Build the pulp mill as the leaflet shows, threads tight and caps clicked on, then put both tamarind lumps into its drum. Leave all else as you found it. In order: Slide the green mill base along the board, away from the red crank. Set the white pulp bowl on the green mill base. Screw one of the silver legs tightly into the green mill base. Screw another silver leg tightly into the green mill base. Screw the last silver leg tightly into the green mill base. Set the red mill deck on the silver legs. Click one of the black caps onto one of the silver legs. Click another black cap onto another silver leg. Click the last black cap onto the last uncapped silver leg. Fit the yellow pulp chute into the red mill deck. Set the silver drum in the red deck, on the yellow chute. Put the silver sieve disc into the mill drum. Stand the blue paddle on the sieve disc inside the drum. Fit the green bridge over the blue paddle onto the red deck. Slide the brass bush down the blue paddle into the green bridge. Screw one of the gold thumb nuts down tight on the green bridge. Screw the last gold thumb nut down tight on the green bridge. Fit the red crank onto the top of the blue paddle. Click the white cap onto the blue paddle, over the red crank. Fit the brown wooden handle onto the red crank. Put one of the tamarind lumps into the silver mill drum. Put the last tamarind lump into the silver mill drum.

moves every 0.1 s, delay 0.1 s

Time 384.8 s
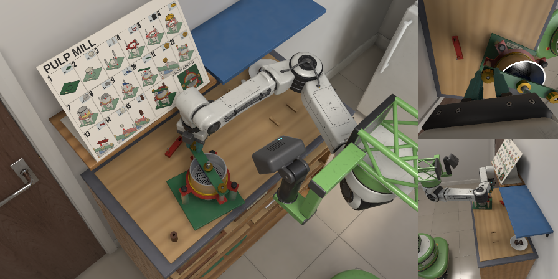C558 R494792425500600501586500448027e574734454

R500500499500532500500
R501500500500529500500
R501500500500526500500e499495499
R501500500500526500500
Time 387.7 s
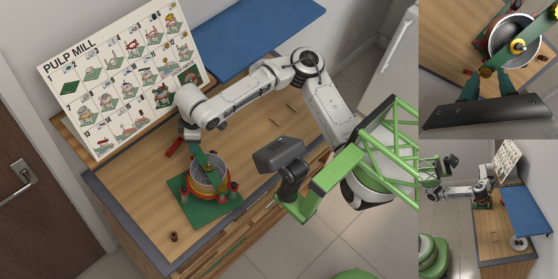C558 R494787424502600500496500400041e573727453

R491506457500490497500e471500486
R485518451500490498500e463508482
R480528450500491498500e458515478
R476533454500491498500e457521475
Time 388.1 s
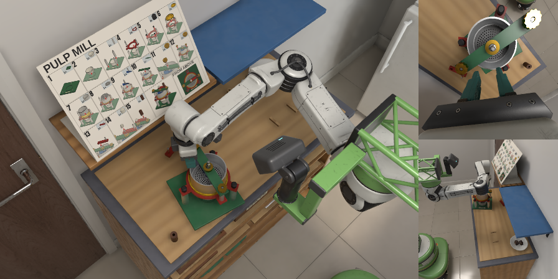C558 R490787407506600501512500401036e562727447

R471538461501489498500e458523472
R468541468501488498500e458525468
R465544477501486497500e462526466
R463546487501484497500
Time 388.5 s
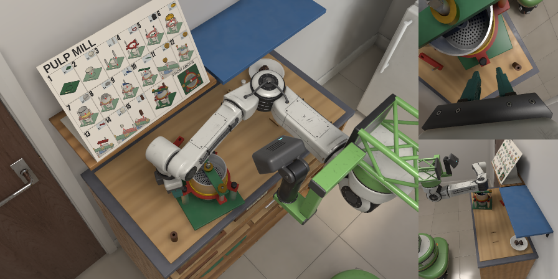C558 R480800392509600503525501403036e544736435

R462546501502482497500
R464544516502480497500
R470539533503480497500e484522476
R478533548503480497500e492517486
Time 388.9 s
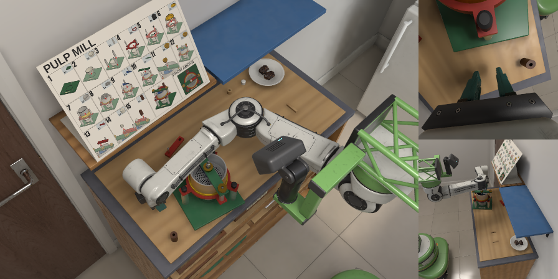C558 R463822389514599508551500414036e531748421

R489523558503482498500e500512500
R499515563503484498500e509508512
R507506566503487499500e516500522
R514502564502489499500
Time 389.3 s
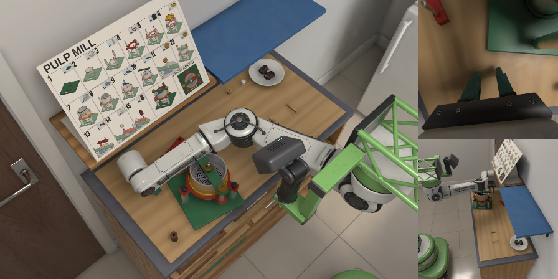C558 R457832408516598515570500428036e530754419

R519498562502492499500
R523495559501494499500
R525493554501495500500e528491531
R526493547501497500500e525488527
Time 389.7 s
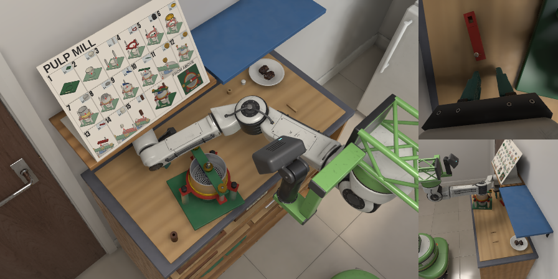C558 R465832437515597520580500440036e539753431

R521495535e522494520
R515496524500499500500e516497514
R508498511
hold
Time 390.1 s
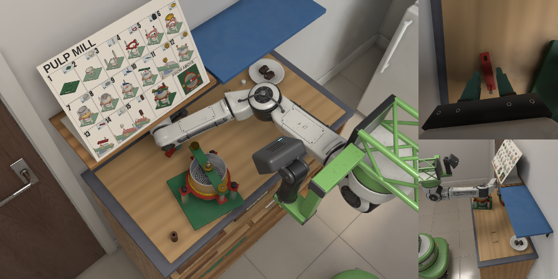C558 R474830452514597521582501443036e549750440

R500500500
hold
hold
hold
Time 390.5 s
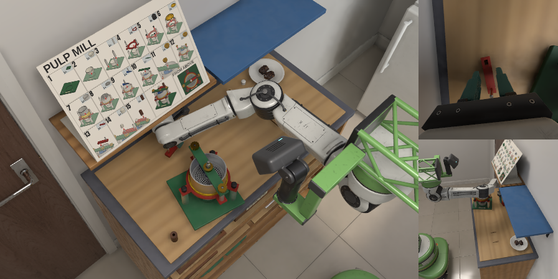C558 R475830453514597521582501443036e549750441

hold
hold
R500500499
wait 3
R501507503500499499500
R502514505
R503516504500499499500
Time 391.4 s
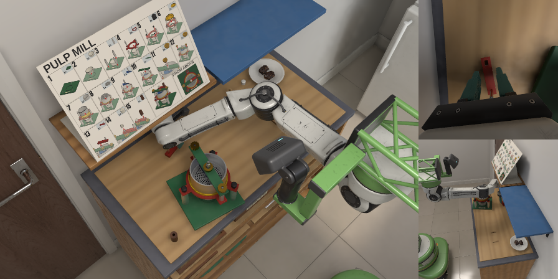C558 R475832454515597521583500444036e549751440

R502511503
R501505502
hold
hold
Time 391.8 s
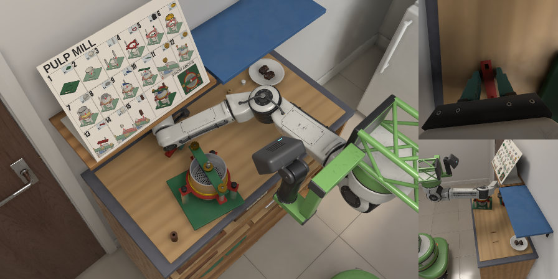C558 R475836455515596522583500444036e549754440

R501500500500500500464
hold
hold
hold
hold
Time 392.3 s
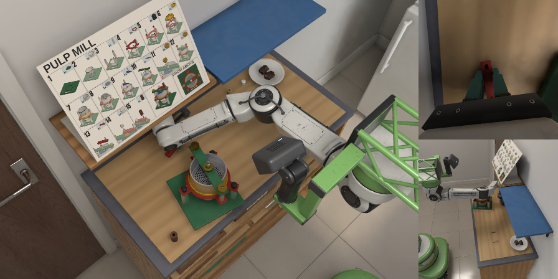C558 R476836455515596522583500444022e549754440

hold
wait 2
R501497499
R503494499
R510493499
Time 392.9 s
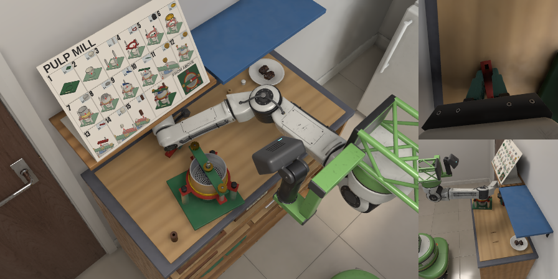C558 R476836455515596522583500444021e549754440

R518493499
R530491498500499500500e526485520
R539489496
R550486495500498500500
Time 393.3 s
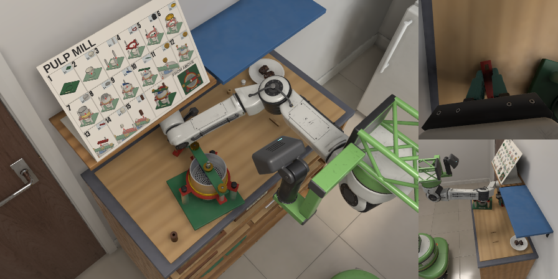C558 R485832454515596522584500445021e556750445

R556484495500498500500
R559480494499497500500
R558478493499496499500e552475517
R556475493500495499500e550471512
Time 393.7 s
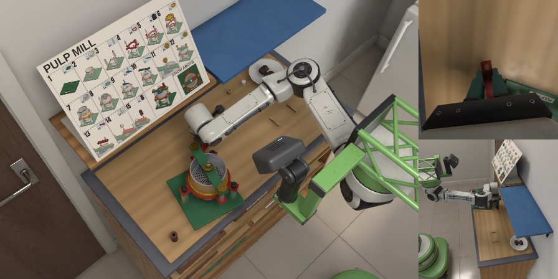C558 R508825451513597523586501448021e577743456

R554472492500493499500
R550466490499490499500
R543460487499488499500
R526453483500483500500
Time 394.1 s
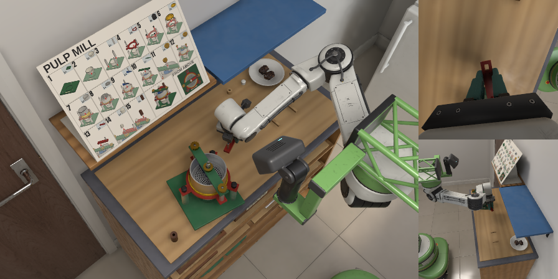C558 R530813447511596524591500459021e599731459

R507449478500479500500e516463492
R486451473500476499500e493467491
R471456470500476499500e478488496
R461463466500476500500e467499498
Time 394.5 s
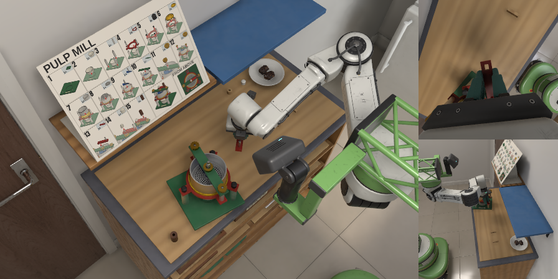C558 R530793438503596527599500488021e606717456

R459469463499476500500e462496495
R460474459500476500500e457491490
R463478455500476500500e457492488
R471484452500477501500e462494488
